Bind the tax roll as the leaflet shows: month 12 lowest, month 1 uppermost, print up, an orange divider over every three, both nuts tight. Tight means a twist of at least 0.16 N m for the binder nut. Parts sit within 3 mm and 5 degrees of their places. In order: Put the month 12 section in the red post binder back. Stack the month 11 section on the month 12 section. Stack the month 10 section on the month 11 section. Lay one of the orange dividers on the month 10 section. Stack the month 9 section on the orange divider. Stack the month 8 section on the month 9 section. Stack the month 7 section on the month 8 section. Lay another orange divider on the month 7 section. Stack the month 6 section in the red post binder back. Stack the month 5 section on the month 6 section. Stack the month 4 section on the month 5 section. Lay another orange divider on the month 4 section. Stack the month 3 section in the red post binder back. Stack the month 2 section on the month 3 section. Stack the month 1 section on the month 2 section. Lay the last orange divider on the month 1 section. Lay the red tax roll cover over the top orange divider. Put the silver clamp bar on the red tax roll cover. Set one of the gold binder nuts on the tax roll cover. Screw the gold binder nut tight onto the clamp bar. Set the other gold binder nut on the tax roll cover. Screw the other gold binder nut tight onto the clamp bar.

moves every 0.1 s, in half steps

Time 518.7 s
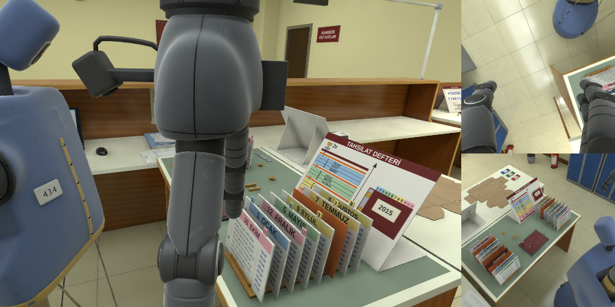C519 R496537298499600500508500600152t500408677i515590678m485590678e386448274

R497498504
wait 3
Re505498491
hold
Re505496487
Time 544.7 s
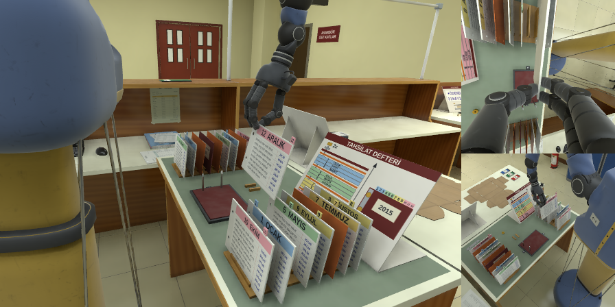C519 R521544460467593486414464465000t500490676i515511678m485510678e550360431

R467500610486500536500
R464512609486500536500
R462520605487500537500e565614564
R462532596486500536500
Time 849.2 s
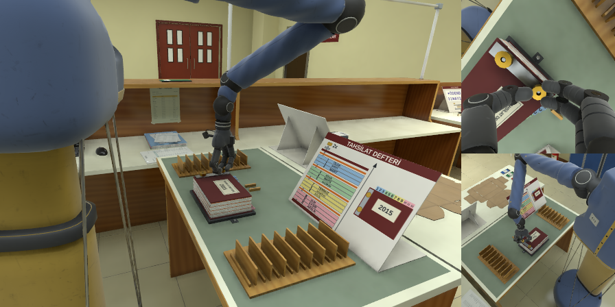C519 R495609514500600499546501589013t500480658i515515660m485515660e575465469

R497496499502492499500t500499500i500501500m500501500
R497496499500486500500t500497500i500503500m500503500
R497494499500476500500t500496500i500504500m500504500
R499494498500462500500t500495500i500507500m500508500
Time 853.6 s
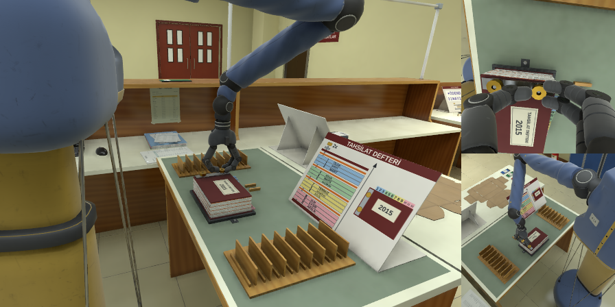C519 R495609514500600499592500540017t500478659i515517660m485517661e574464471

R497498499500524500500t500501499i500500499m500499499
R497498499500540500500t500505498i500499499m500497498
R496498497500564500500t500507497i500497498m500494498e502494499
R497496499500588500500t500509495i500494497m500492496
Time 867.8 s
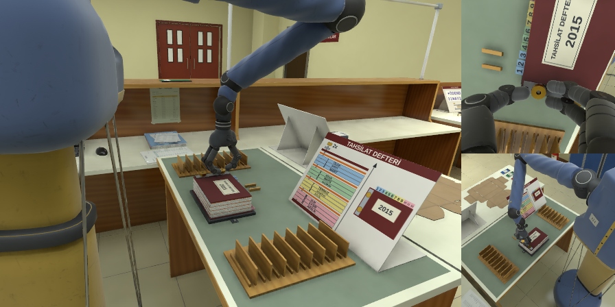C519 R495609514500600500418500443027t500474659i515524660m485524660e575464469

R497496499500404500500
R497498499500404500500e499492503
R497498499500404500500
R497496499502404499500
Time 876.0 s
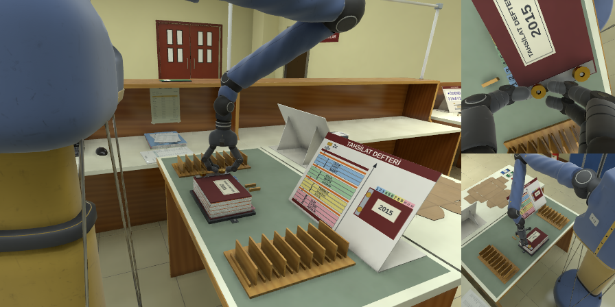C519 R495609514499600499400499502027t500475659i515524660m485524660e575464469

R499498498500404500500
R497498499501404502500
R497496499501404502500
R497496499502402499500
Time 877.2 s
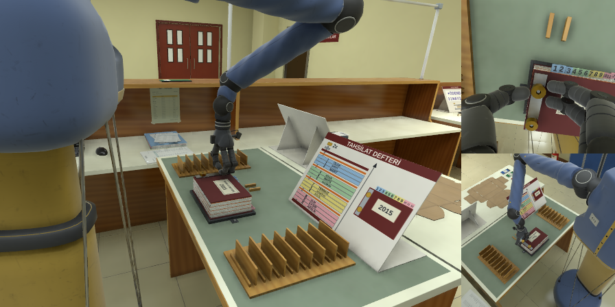C519 R495609514500600498555498416027t500475659i515524660m485524660e574465471

R498498496503404501500e501492497
R496498495500404500500
R497496499500404500500
R498498496500402500500
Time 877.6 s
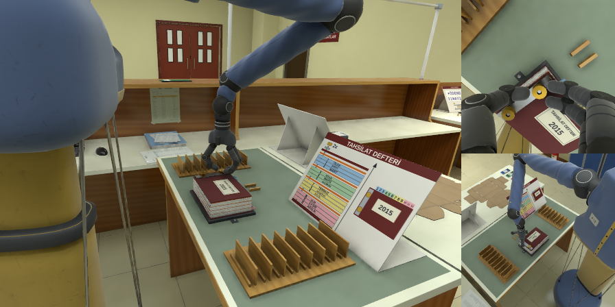C519 R495609514500600499596499471027t500475659i515524660m485524660e574464471

R500498496501404502500
R498496496501402502500
R498496496502418499500
R496496497502456499500
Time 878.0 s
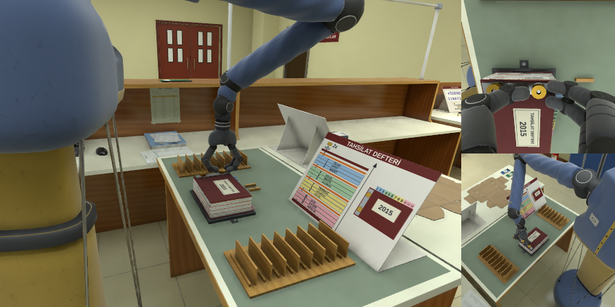C519 R495609514500600499593500537027t500475659i515524660m485524660e574464470

R497498499500486500500
hold
hold
R498498496t500505500i500495500m500495500
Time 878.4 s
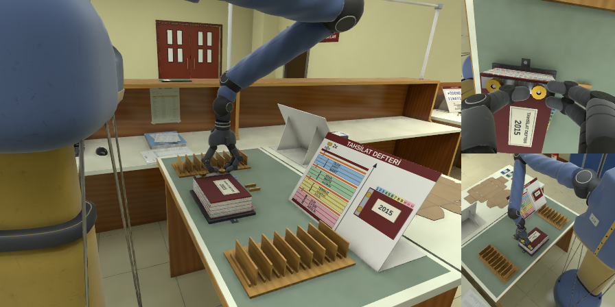C519 R495609514500600499590500543027t500475659i515524660m485524660e574464471

R498500496500502500500
R498502496500504500500i500495500m500495500
R497502499500506500500t500499500i500495500m500495500
R499500498500510500500t500498500i500495500m500495500
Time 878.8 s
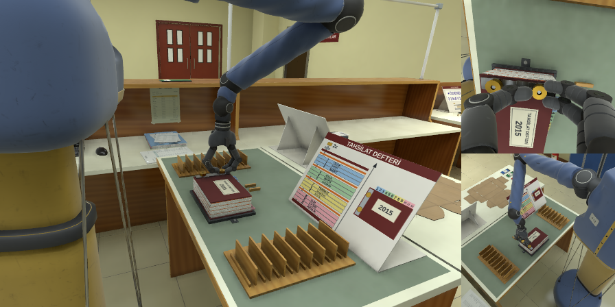C519 R495610514500600499591501541018t500479659i515519660m485519660e574464471

R499498498500514500500t500498500i500500499m500495500
R499498498500524500500t500505498i500496498m500496498
R496498497500538500500t500510495i500493496m500494496e499494503
R496498497501564497500
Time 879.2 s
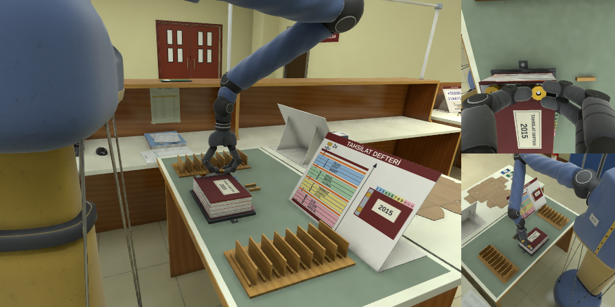C519 R495610514500600499597501524014t500479658i515516659m485515660e574464471

R497496499501586497500t500510495i500492496m500493496
R497496499500596500500t500511494i500491495m500492495
R499496498500598500500t500513493i500489494m500490494
R499496498500600500500
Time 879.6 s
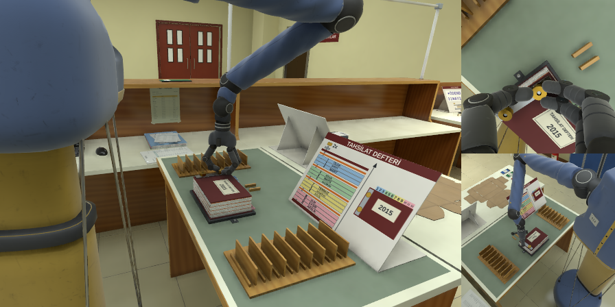C519 R495610514500600499591500459012t500480657i515516659m485515659e574464471

R499496498499598498500t500514493i500487494m500488494
R499496498499598498500
R499496498499598498500e502496499
R499496498502598499500
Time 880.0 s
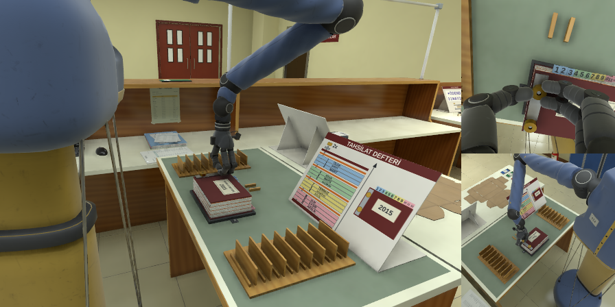C519 R495610514500600499543499410012t500480657i515515659m485514659e574465471

R499496498502600499500
R501498497500598500500
R501498497500598500500
R498498496499598498500e503496501
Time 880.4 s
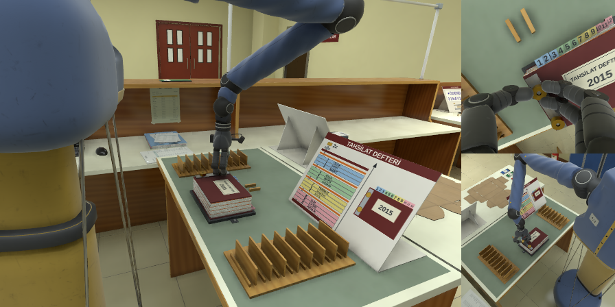C519 R495610514500600499472499404012t500480658i515515659m485514659e574465470

R498498496499598498500
R498498496500598500500
R498498496500598500500
R498496496500592500500
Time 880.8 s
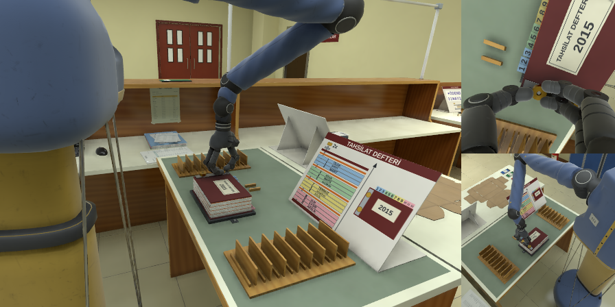C519 R495610514500600499416500446012t500480658i515515659m485514659e574465470

R498498496500572500500
R498498496500554500500
R498496496500546500500
R498496496500544500500
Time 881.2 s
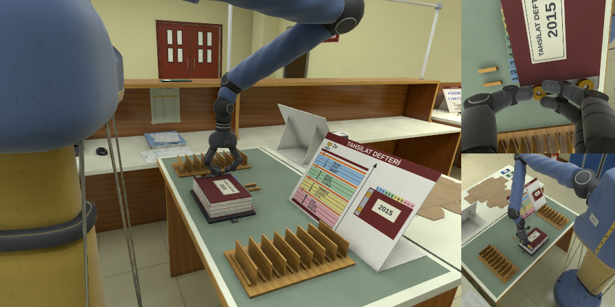C519 R495610514500600499401500488012t500480658i515515659m485514659e575465470

R498498496500544500500
R496498497500544500500e499494503
R496496497500544500500
R496496497500544500500
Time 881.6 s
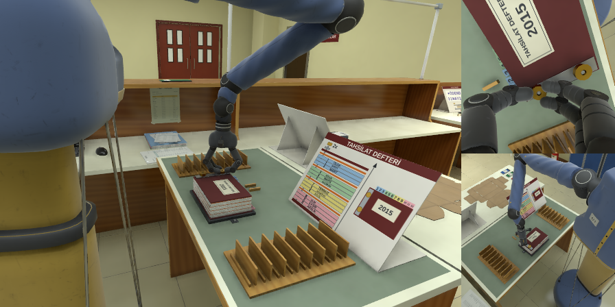C519 R495610514500600499401500517012t500480658i515515659m485514659e574465470

R498498496500544500500
R496498497500544500500m500489495
R496496497500544500500
R496496497500544500500
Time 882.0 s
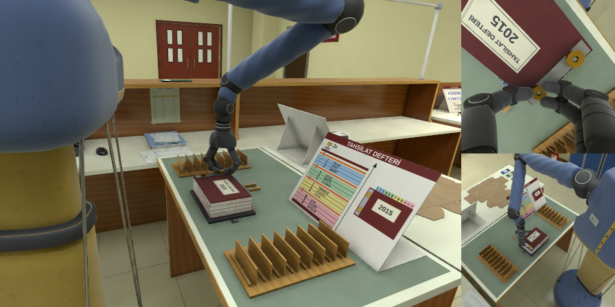C519 R495610514500600499412501548012t500480658i515515659m485514659e574465470

R496498497500544500500
R496498497500544500500
R496496497502544499500
R496496497502544499500
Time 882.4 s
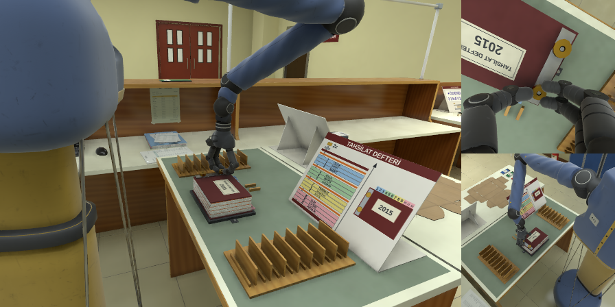C519 R495610514500600499435501576012t500480658i515515659m485515660e575465470

R496498497500544500500
R496496497500544500500
R496496497500544500500
R496498497500544500500
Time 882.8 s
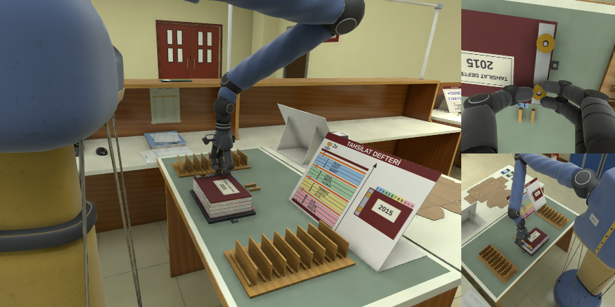C519 R495610514500600499463501593012t500481658i515515659m485515660e575466469

R496498497500544500500
R496496497502544499500e500494500
R496496497502546499500
R496496497500544500500
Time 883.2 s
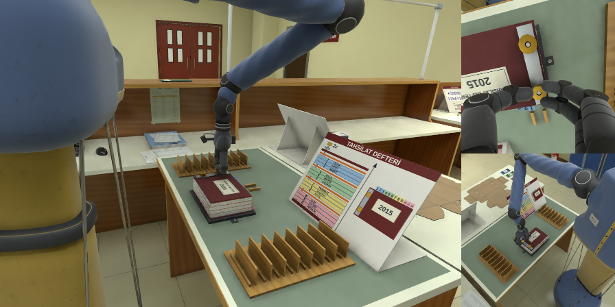C519 R495610514500600499494501600012t500481658i515515659m485515660e575465470

R496496497500546500500
R497498499500546500500
R497498499500544500500
R497496499500542500500
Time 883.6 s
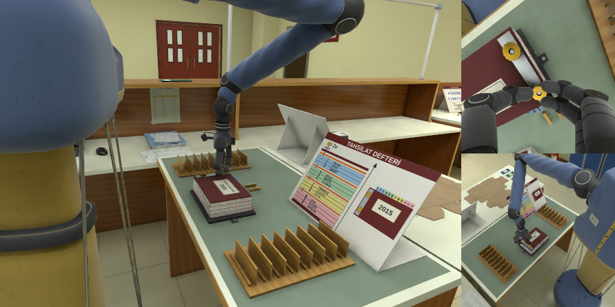C519 R495610514500600499526501597012t500481658i515515659m485515660e575466470

R497496499502532499500
R499498498500498500500
hold
hold
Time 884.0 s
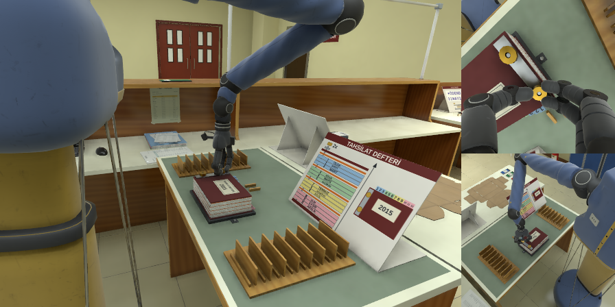C519 R495610514500600498532502595012t500481658i515514660m485517661e574466470

R499498498
hold
Rt500513494i500489494
Rt500506497i500495497m500494497
Rt500499500i500501500m500500501
R499498498502496499500t500498500i500502500m500502500
R499496498500492500500t500497500i500503500m500503500
R499496498500480500500t500497500i500504500m500504500
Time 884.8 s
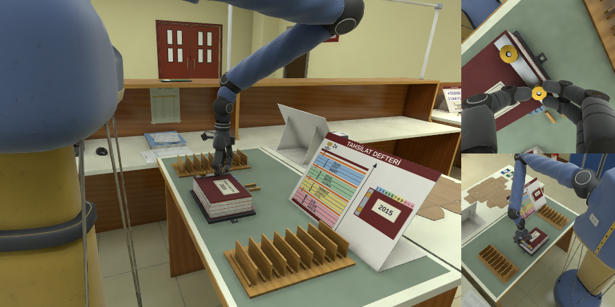C519 R495610514500600498529502596017t500478658i515517660m485519661e574466470

R499494498501468502500t500494500i500508499m500506499
R498494496501444502500t500496500i500508499
R498494496501420502500t500499500i500505500
R498494496500404500500t500501501i500501501m500501500
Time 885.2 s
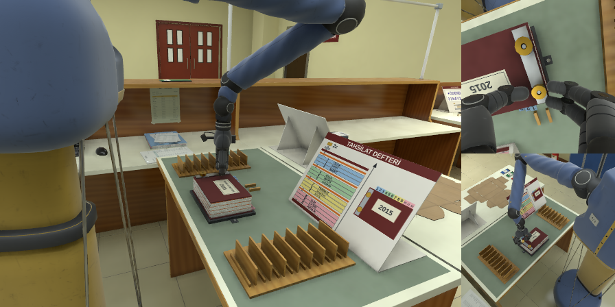C519 R495610514499600499498501600028t500473658i515524659m485524660e575465469

R499496498500402500500
R497498499501400502500e500494500
R497498499501400502500
R498496501501400502500
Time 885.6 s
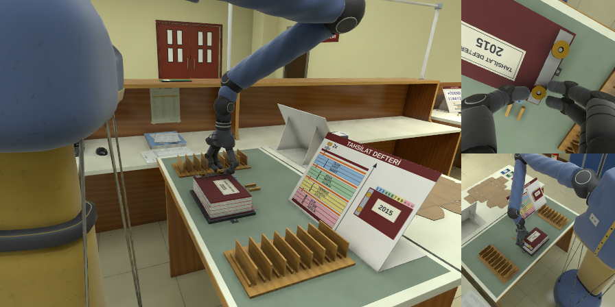C519 R495609514499600498426501568028t500474659i515524660m485524660e575465469

R499496498501400502500
R499496498501400502500
R499498498500402500500
R497498499500402500500
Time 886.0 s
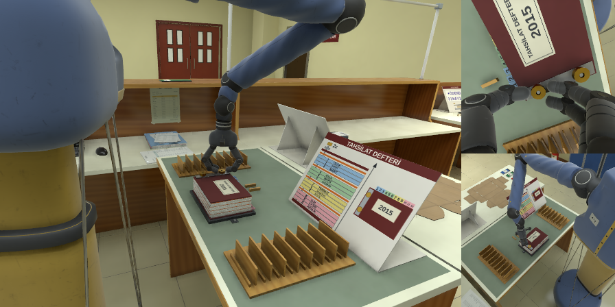C519 R495609514499600498400499501027t500474659i515524660m485524660e575465469

R497498499501402502500e499496503
R497496499501402502500
R498496501503422501500
R497496499502460499500
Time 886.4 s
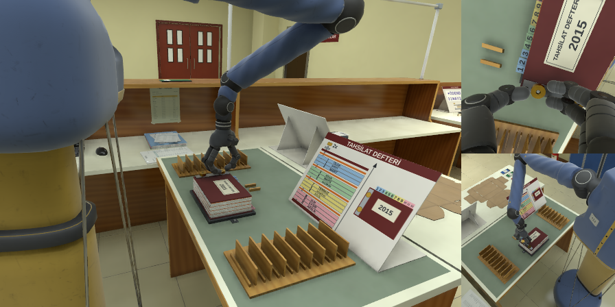C519 R495609514499600498421498439027t500474659i515524660m485524660e574465470

R498498496500490500500
hold
R499498498
Rt500505500i500495500m500495500
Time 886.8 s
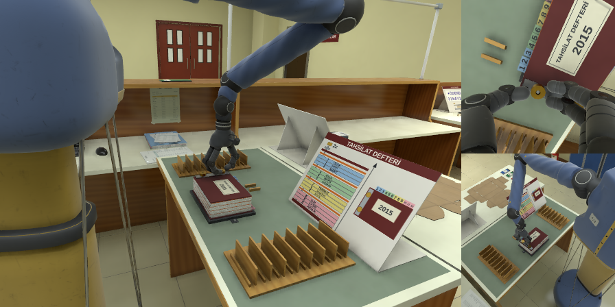C519 R495609514499600497424498435027t500474659i515524660m485524660e574465470

R497500499500502500500
R497502499500504500500t500505500i500495500m500495500
R498502496500504500500t500498500i500495500m500495500
R498500496502506499500i500495500m500495500
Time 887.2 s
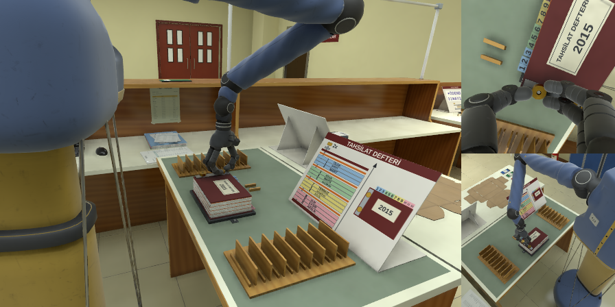C519 R495610514499600497422498437018t500478659i515518660m485519660e574465470

R496500497502510499500i500495500m500495500
R496498497499520498500t500501499i500499499m500500499
R499498498499532498500t500507497i500496497m500496497
R499498498500540500500t500513494i500492495m500492495
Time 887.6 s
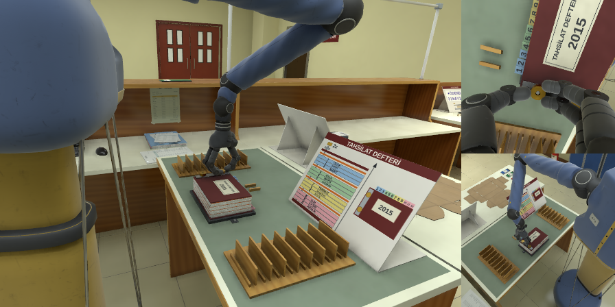C519 R495610514500600498414499449016t500477658i515515660m485516659e574466470

R499498498500544500500t500515492i500489494m500488494
R498496496500544500500t500514493
R496496497499546498500t500515493i500489494m500487494
R496496500499540498500m500486493
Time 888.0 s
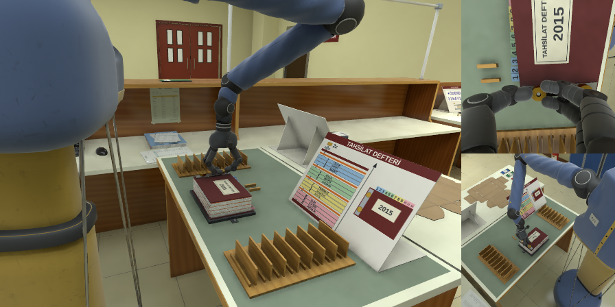C519 R495610513500600498402499478013t500479657i515512659m485517660e574466470

R496496502500528500500t500514493i500491495m500485493
R496496502500518500500e501492502
R496496502500516500500
R497496504500514500500
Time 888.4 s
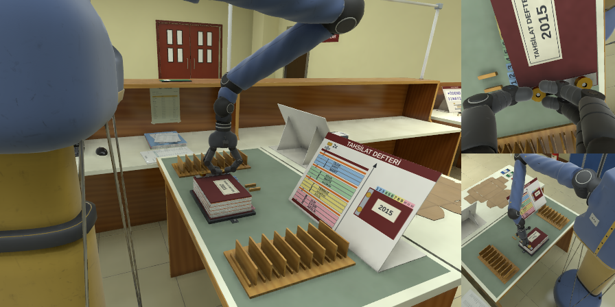C519 R495610513499600498400499494012t500480658i515510659m485517660e574465470

R497498504500514500500
R497498504499522498500
R497496504499534498500
R497496504499542498500i500495497m500484492
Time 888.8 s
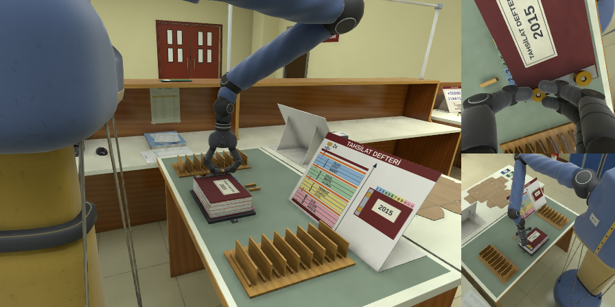C519 R495610513500600498401500511011t500480657i515510658m485517660e574465470

R497498504500544500500
R497498504500544500500
R497498504500546500500
R498498505500540500500
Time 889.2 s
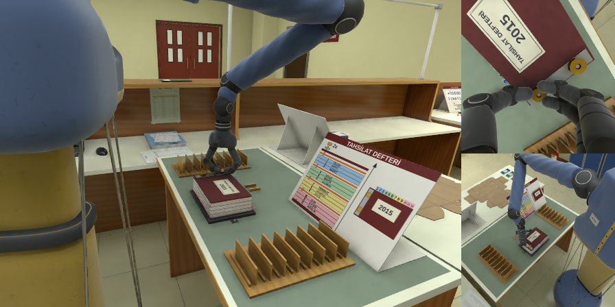C519 R495610513500600498409501541010t500480657i515508657m485518660e574466470

R500500504500528500500i500499499m500482491
R500500504500520500500
R500500504500516500500
R500498504500516500500i500501501m500481490
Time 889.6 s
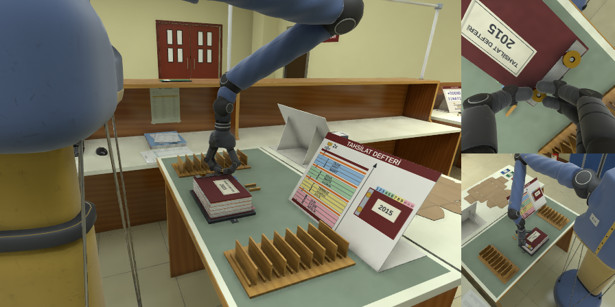C519 R495610513500600497416501554010t500480658i515506656m485519660e574466470

R500498504500516500500
R500500504500516500500
R502500504500516500500t500514492i500503502
R502498504500516500500
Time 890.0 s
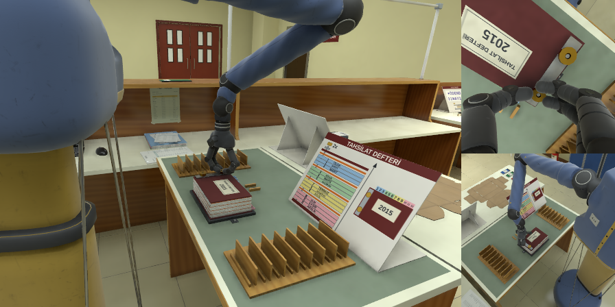C519 R495610513500600497423502563009t500480658i515505656m485519660e574466470

R502500504500516500500
R502500504500516500500i500505503m500480489
R502500504500516500500
R501500502502522499500
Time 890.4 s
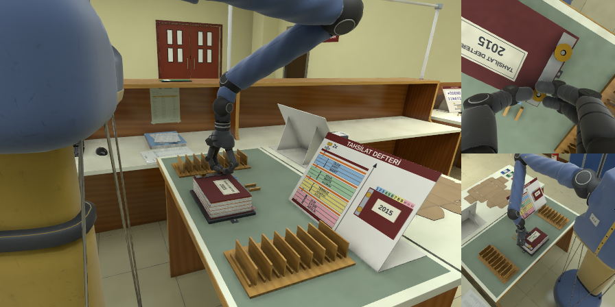C519 R495610513500600497430502571008t500481658i515505656m485518660e574466470

R501500502502534499500
R501500502500542500500i500506505
R501500502500544500500
R501500502502540499500i500508506m500481489e501494497
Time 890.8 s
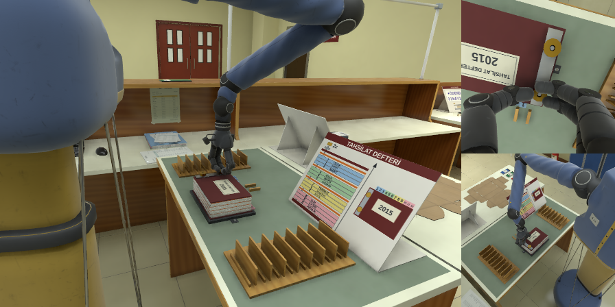C519 R495610513499600497451502587007t500482657i515503655m485519661e574466469

R499498498500490500500m500482489
hold
hold
hold
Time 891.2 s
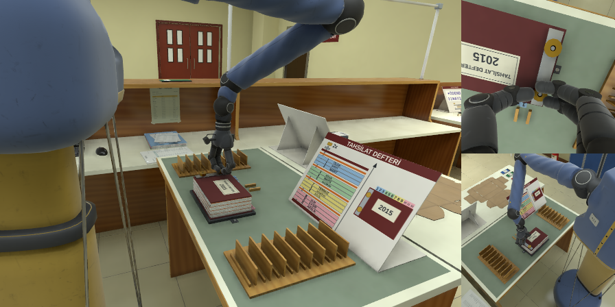C519 R495610513499600496448503585007t500482657i515505656m485519661e574466470

Ri500508507m500481488
R497498499502502499500
R497498499502510499500
R497500499502516499500
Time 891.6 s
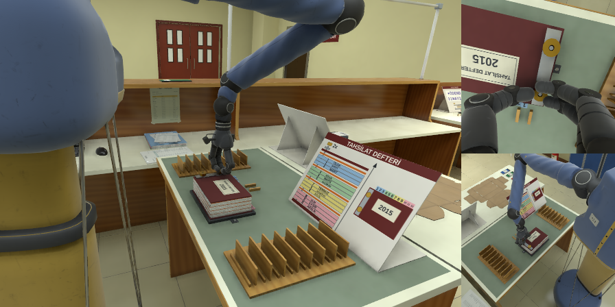C519 R495610513499600496451503587007t500482657i515504656m485520661e575466470

R498500501501520497500i500509507m500480487
R498500501501520497500
R498500501502516499500
R498500501502512499500i500511508m500479486
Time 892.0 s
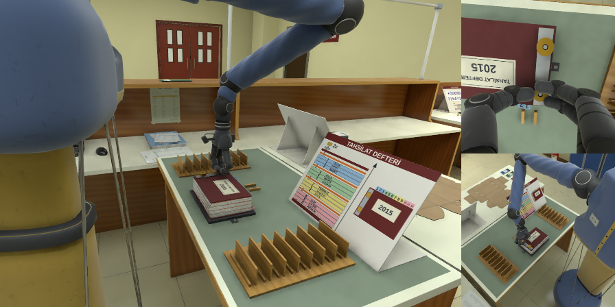C519 R494610513499600497463503593007t500483656i515503656m485521661e574466470

R498500501502510499500
R498500501502508499500
R498500501502508499500
R499498498500498500500t500511494i500513509m500478485
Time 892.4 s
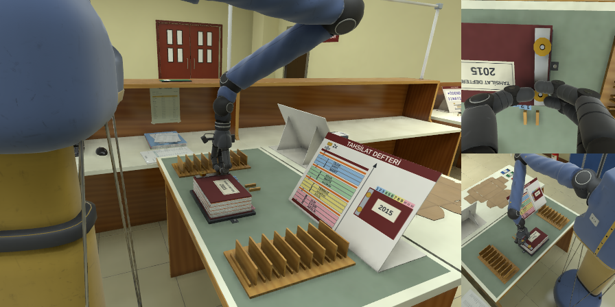C519 R494610513499600497467503594007t500483657i515503656m485521661e574466470

hold
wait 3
R499496498t500507496i500507505m500486492
Rt500501500i500501501m500497499
R499494498t500499500i500501500m500501500
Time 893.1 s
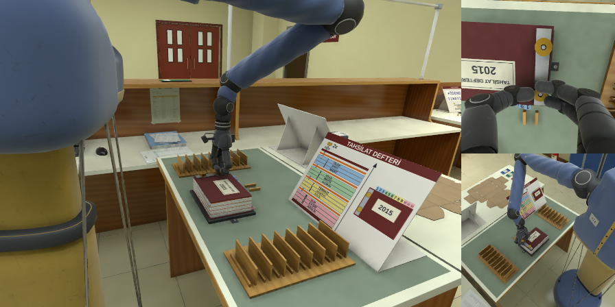C519 R494609513499600496465503594008t500482657i515504656m485522662e574466470

R499490498t500497500i500503500m500502500
R499474498t500496500i500504500m500503499
R499454498t500493500i500510501m500505499
R499432503t500487501i500522502m500512499
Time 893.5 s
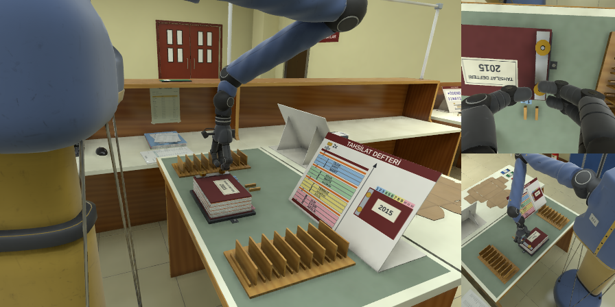C519 R494605513499600497465503594016t500478657i515509657m485525661e575464468

R503416510t500487503i500523503m500511500
R509412527i500517502m500505499
R517416543m500500499
R520422555t500499500i500504501
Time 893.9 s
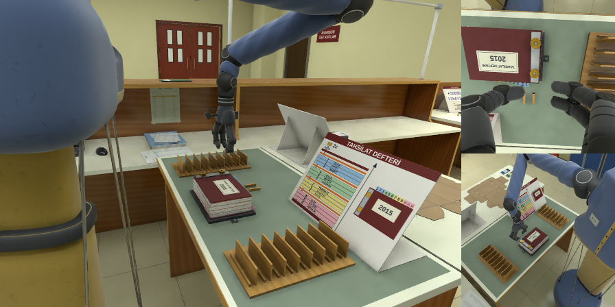C519 R497586520499600497465502594045t500465660i515531659m485534660e577458463

R522428554t500500499
R517440543
R511454532
R506474517
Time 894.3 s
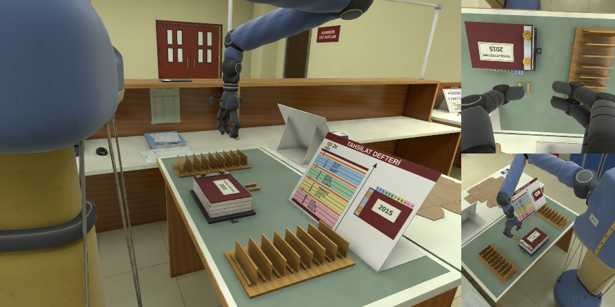C519 R501575529499600497465503594045t500465659i515533660m485533660e577456463

hold
hold
hold
hold
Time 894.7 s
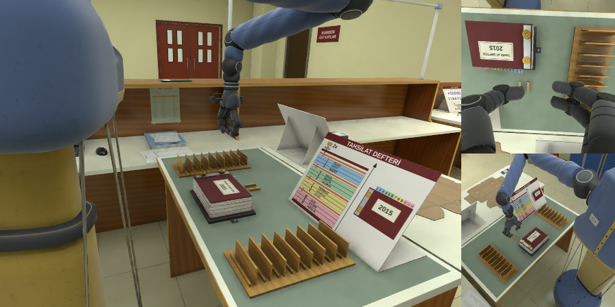C519 R501574529499600497465503594045t500465659i515533660m485533660e577456464

hold
hold
hold
hold
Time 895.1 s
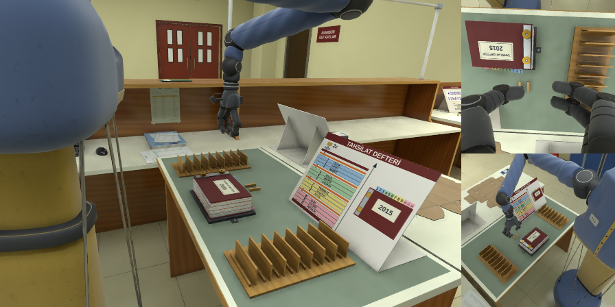C519 R501575529499600496465503594045t500465659i515533660m485533660e577456464

done
